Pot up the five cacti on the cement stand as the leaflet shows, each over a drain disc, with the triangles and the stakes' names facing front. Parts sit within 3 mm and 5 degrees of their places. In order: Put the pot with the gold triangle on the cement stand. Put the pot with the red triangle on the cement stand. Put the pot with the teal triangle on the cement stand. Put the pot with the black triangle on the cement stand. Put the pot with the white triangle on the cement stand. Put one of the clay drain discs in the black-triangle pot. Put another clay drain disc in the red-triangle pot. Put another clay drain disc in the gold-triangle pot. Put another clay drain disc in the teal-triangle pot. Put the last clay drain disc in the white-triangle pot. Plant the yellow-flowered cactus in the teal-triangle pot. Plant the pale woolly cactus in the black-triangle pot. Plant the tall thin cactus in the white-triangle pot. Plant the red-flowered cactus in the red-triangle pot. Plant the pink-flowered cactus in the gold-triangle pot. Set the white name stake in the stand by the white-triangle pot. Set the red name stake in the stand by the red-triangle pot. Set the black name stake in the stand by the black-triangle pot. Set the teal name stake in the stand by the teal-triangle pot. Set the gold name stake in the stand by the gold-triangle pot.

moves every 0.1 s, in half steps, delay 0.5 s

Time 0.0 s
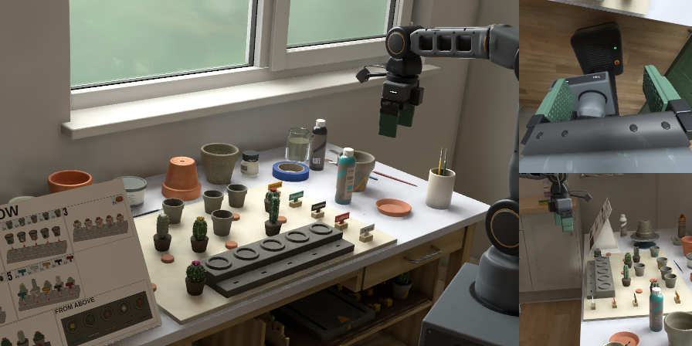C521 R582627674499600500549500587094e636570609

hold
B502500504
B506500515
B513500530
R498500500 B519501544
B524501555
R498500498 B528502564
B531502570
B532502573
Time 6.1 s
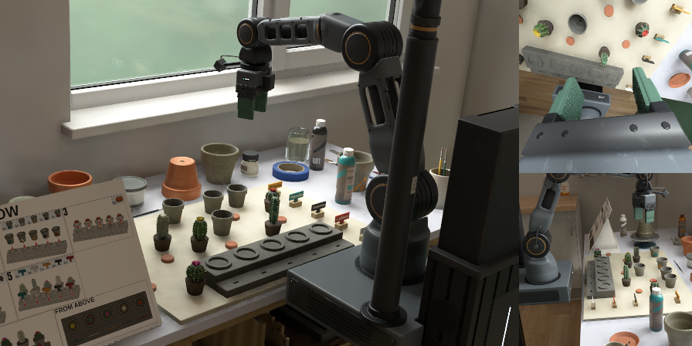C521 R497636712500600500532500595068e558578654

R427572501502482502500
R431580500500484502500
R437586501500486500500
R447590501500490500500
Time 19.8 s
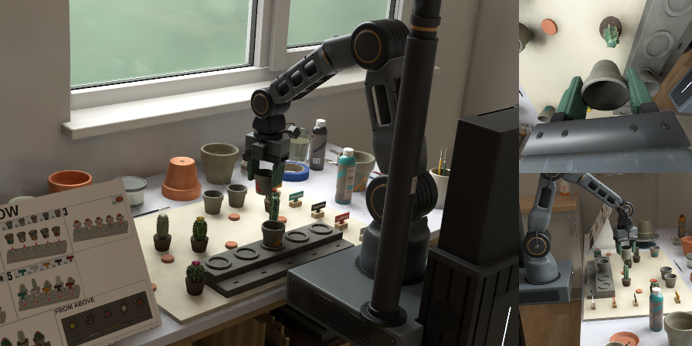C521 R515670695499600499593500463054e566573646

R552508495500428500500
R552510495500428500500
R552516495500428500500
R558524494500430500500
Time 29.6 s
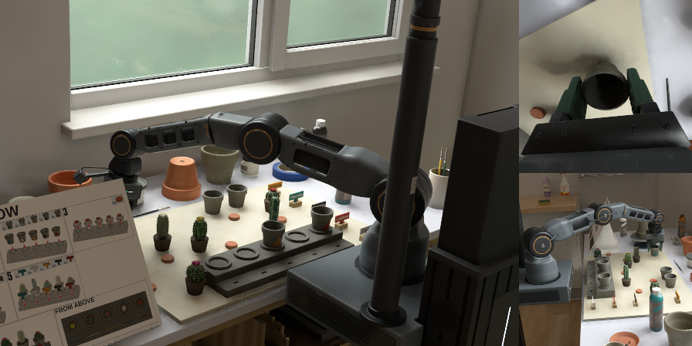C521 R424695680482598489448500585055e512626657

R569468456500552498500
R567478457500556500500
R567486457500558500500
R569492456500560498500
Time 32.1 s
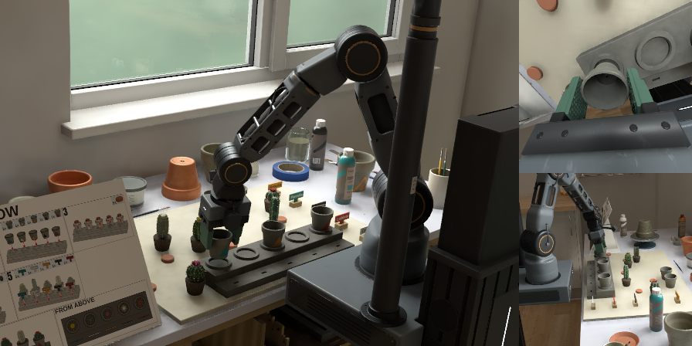C521 R489686639490598518588500548055e552576630

R502512500
R502510500
R500506502
hold
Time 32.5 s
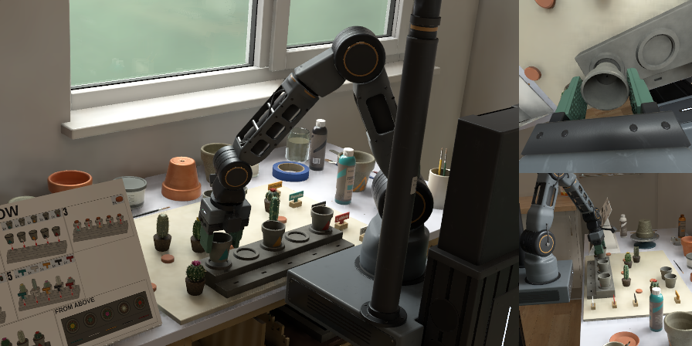C521 R489688638490598518588500547055e550577630

hold
hold
hold
hold
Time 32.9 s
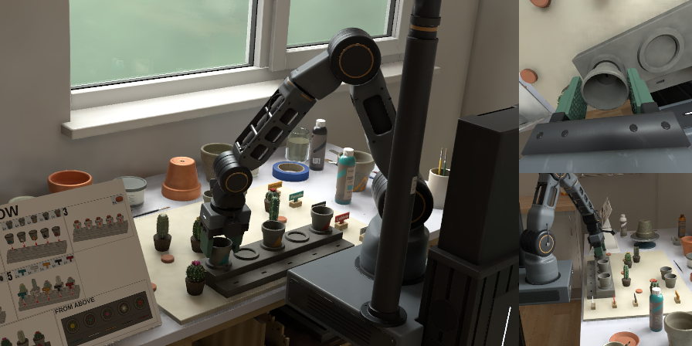C521 R489691638490598518588500547055e549577630

R500502500
hold
hold
R500502500500500500510
hold
R498502498
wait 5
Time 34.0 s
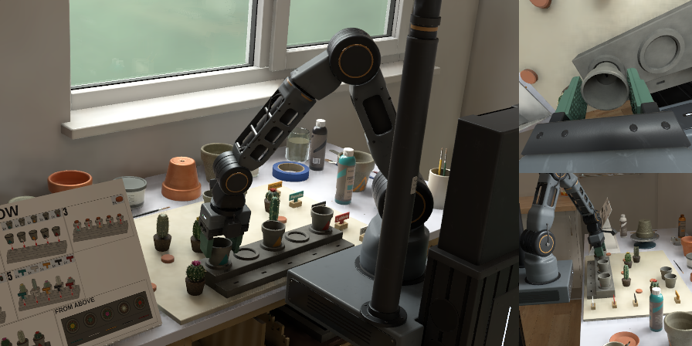C521 R489691638490598518588501547055e549577630

R502478500500500500503
R501456504
R498446522500508500500
R496450544498518498500
R496462568496532497500
R495474584496544499500
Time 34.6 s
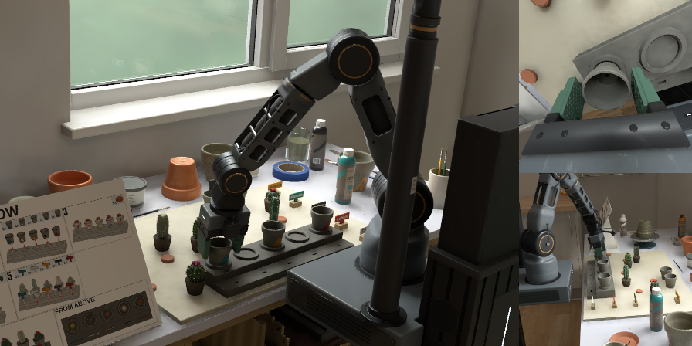C521 R489691638490598518588500547065e550577630

R494488590496552499500
R494496590496556497500
R494498588494560499500
R495500584494562501500
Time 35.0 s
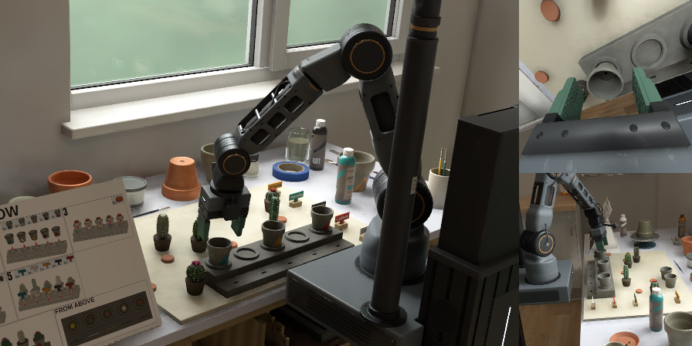C521 R488679645492598518592500539068e556575633

R495502584496564501500
R493502582496564501500
R494504580495564503500
R493506582495564503500
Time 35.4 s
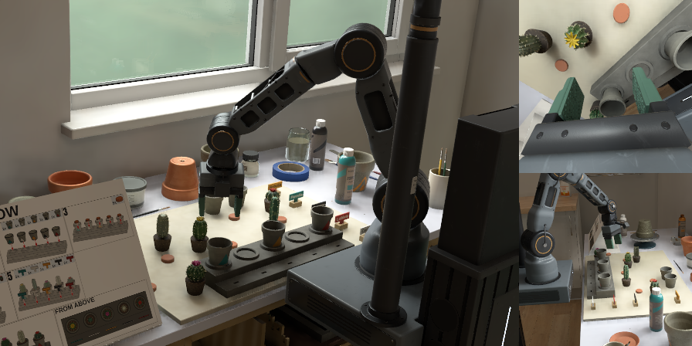C521 R487677664500599515600500500068e551577640

R493506584495564503500
R493508584497564506500
R493512584499562506500
R491514584499560506500
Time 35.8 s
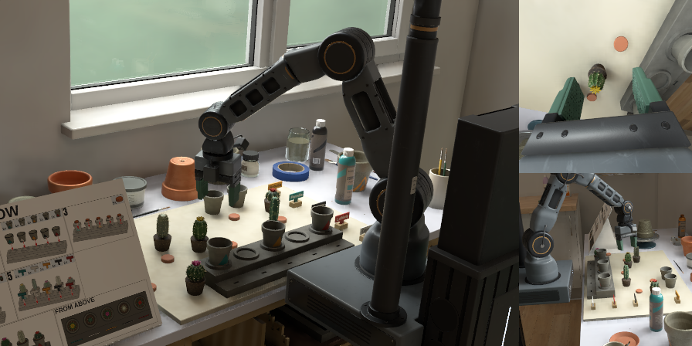C521 R485677682505599509588500453068e546581649

R490518588499556506500
R492524588499552506500
R492534586499546504500
R492540576501536504500
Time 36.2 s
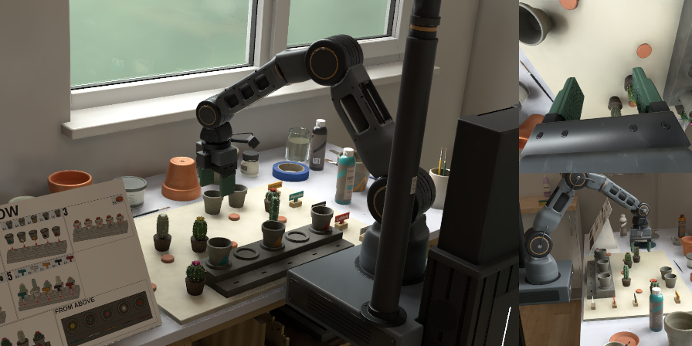C521 R483679700505600503556499417068e541588659

R493542550502522502500
R496536522
R497522506502502500500
hold
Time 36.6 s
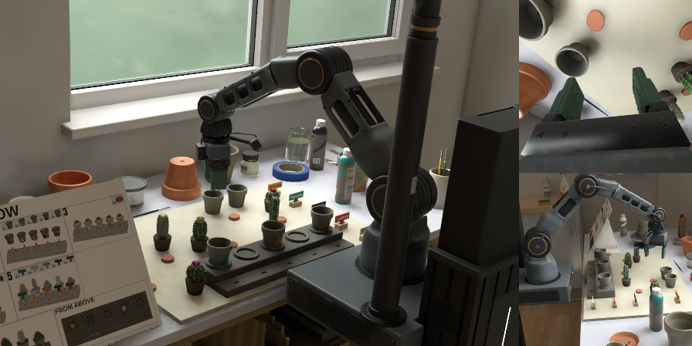C521 R481683719502600499517499402068e537598671

hold
hold
hold
R502508500
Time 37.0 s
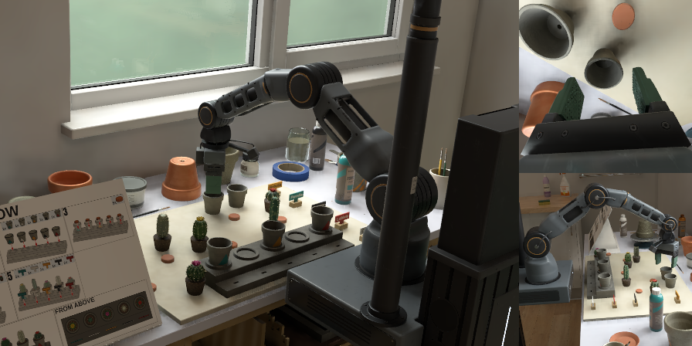C521 R480691728501600499503499400068e535605676

R502516500
R502526500
R502530502
R502528500
R500520500
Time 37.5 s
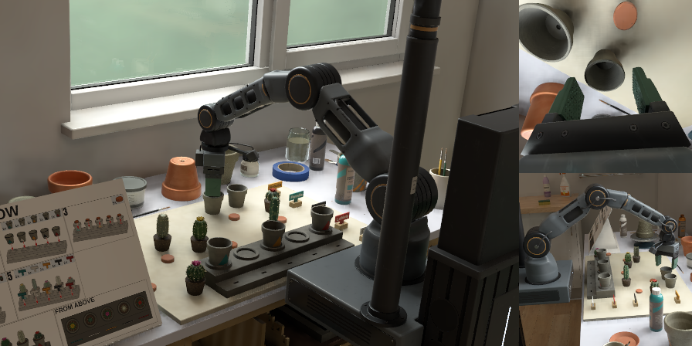C521 R480692728500600500503500400068e535606676

R500512500
R500508500
R500506500
hold
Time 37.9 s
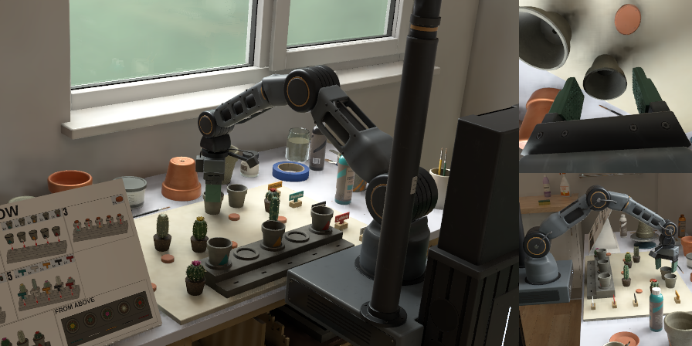C521 R480698729500600500503500400068e534608677

hold
hold
R500500500500500500460
R498500500500500500460
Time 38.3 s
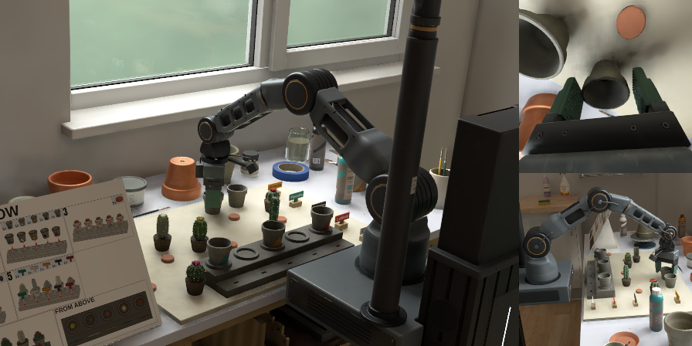C521 R480700729500600500503500400068e534609678

R500500500500500500460
hold
R500498500
R500498500500500500460
R500500500500500500490
R500500500500500500490
R500488498500498500490
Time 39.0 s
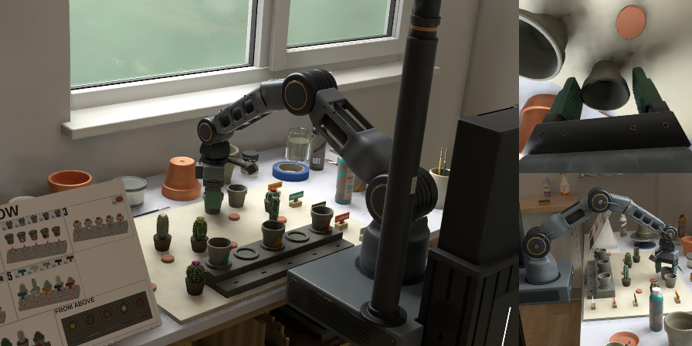C521 R480700729500600500503500400062e533609678

R502466498
R510442492500492500500
R520424481500480500500
R532420469500464500500
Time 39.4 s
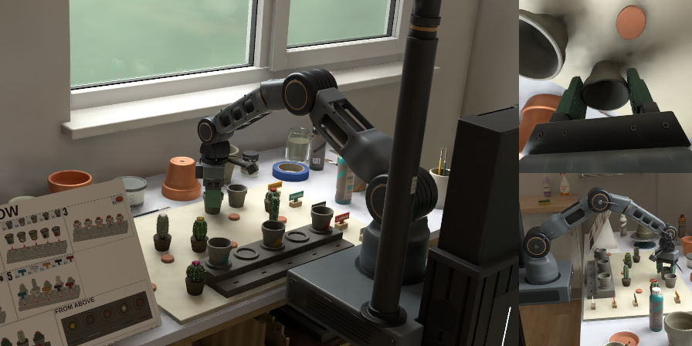C521 R480700729500600500503500400055e533609678

R540430460498450500500
R544446457498440500500
R544458457498434500500
R546466458498430500500
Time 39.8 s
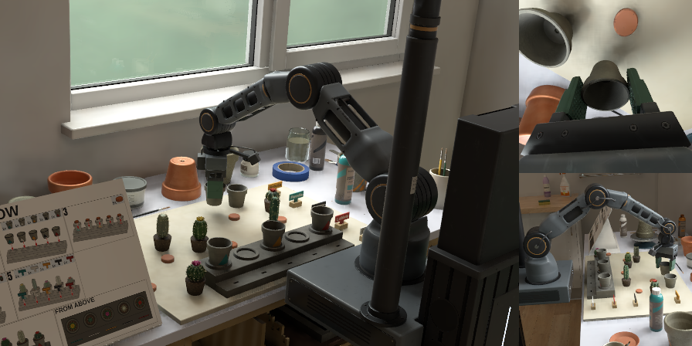C521 R482689727500600500511500401055e537602674

R544474459498428500500
R542480461498428500500
R539484462500428500500
R537486464500428500500
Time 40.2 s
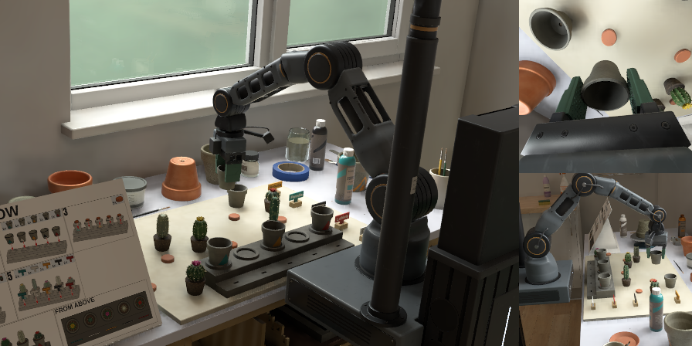C521 R490678719500600500545500411055e544591668

R537490464498428500500
R537492464498428498500
R537494464500428498500
R537496464500428500500
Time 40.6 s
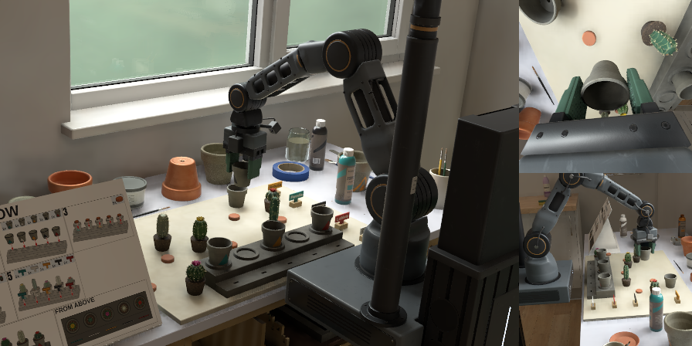C521 R501672709499600500588501453055e554581658

R537498464498428500500
R537498464498430500500
R537500462500430500500
R540502460500428500500
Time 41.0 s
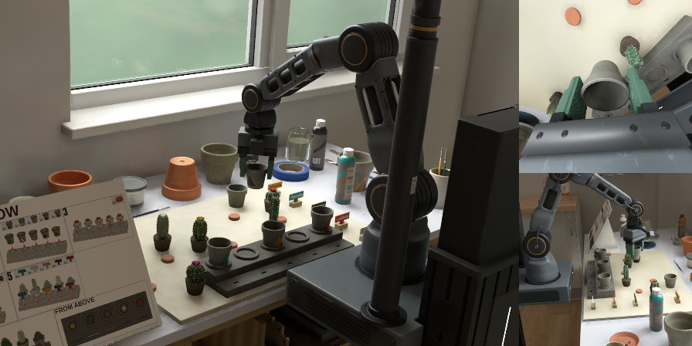C521 R509670702500600500600500505055e561576651

R544502457498428500500
R546510458498430500500
R547524454500432500500
R545542455500440500500
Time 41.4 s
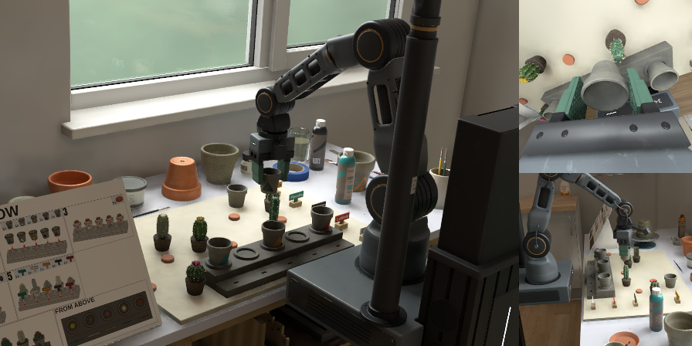C521 R517670694500600500583500555055e568573645

R537558462500454500500
R527562474498472500500
R512552488498486500500
R505532497500496500500
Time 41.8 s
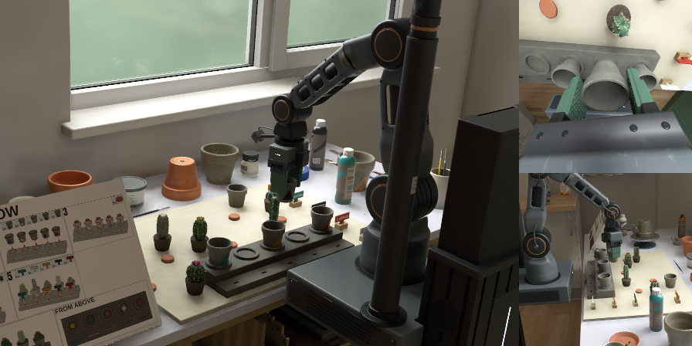C521 R527673684500600500543500590055e575571638

hold
R500502500
hold
R500500500
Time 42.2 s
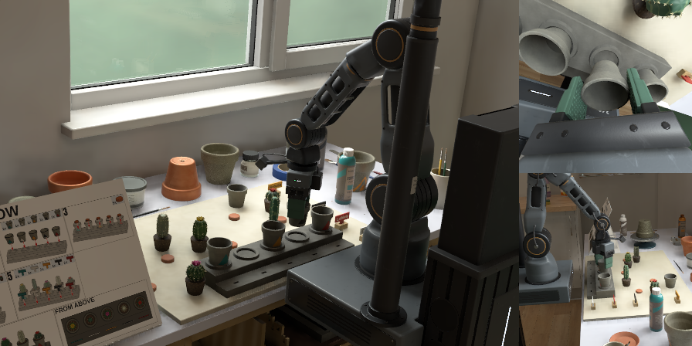C521 R533685679500600499521501598055e572571640

R500502500
R500506500500502500500
R500510502
R502512500500502500500
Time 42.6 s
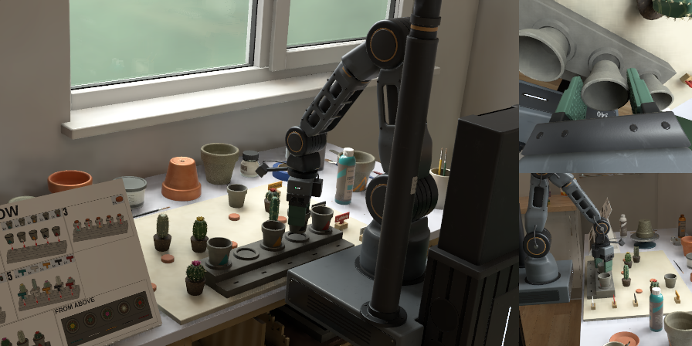C521 R533687679500600500521500598055e571572641

R502514500
R500514500
R500512500
R500508500
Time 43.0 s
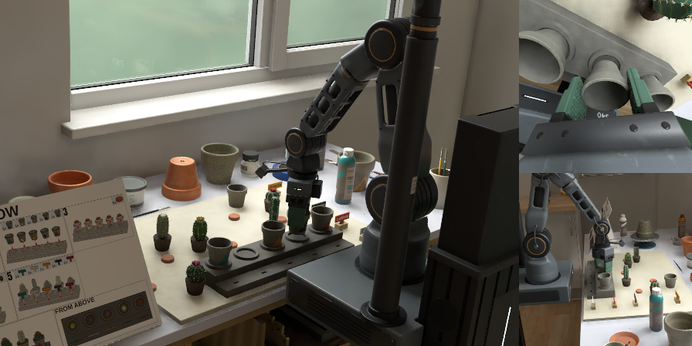C521 R533688679500600500521500598055e570572642

hold
hold
R500502500500500500510
hold
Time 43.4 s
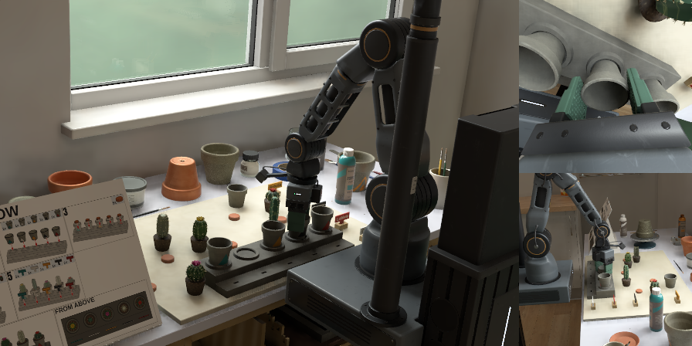C521 R533691679500600500522500598055e568573644

R500502502
hold
hold
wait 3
R500478500500500500503
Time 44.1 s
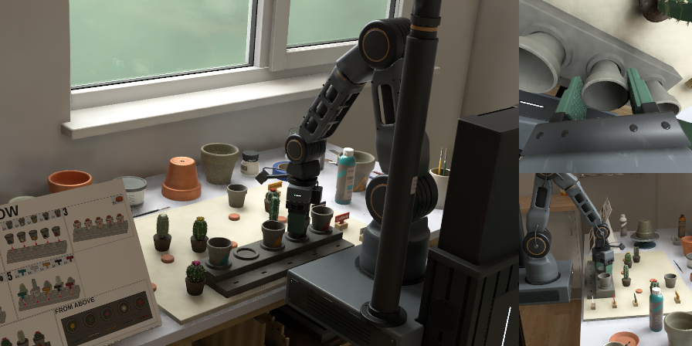C521 R533692679500600500522500598055e568573644

R500456502
R492448513500492500500
R480456531500482500500
R468466553500464500500
R461476568500450500500
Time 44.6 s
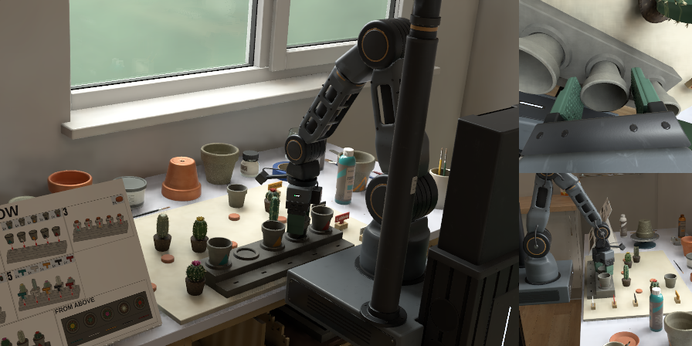C521 R533691679500600500522501598068e569572643

R458484574500442500500
R458490572500436500500
R461494568500432500500
R462496566500430500500
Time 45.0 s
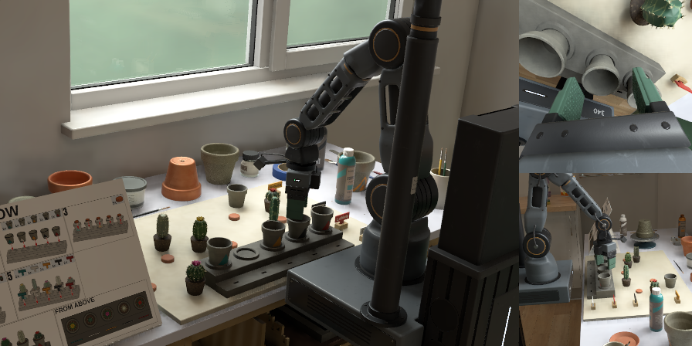C521 R530681683500600500512500599068e572572641

R462496566500428500500
R462498564502428500500
R462502566502428500500
R462506566500430502500
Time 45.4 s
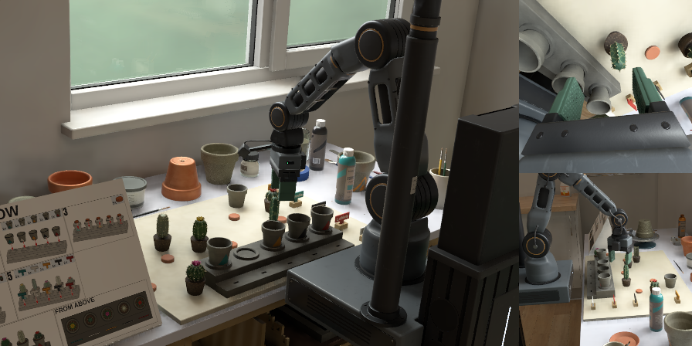C521 R521678699500600499467501595068e564575651

R462510566500432502500
R459512568500432500500
R459518568500434500500
R459526570500438502500
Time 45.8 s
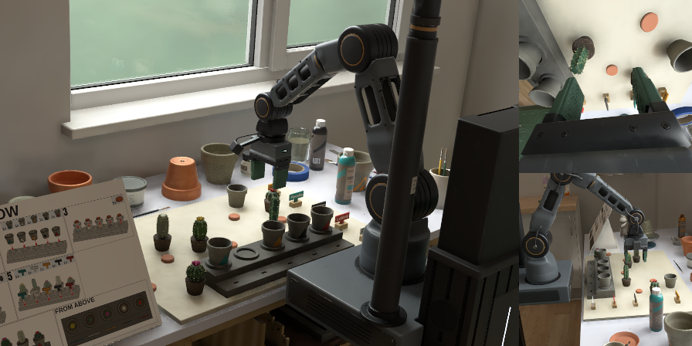C521 R513677713500600500423500564068e557581661

R461536568502448502500
R465546561502460500500
R477548538502476500500
R491540517502490502500
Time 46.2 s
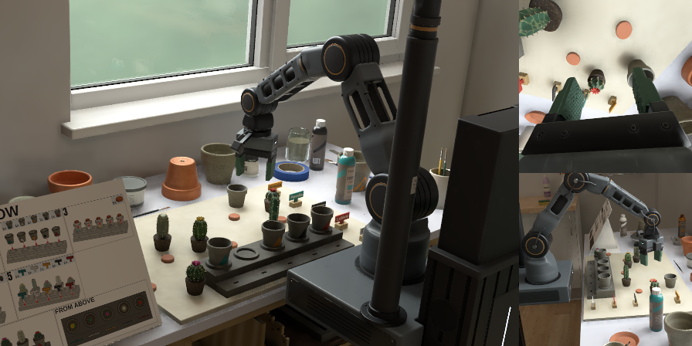C521 R504679728501600499402501517068e549591672

R499522504
R500508500500500500500
hold
hold
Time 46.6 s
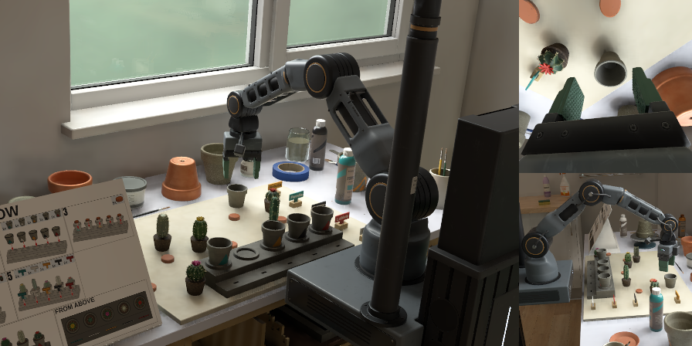C521 R496688741501600499402501482068e543604681

hold
hold
R500508502
R501516504
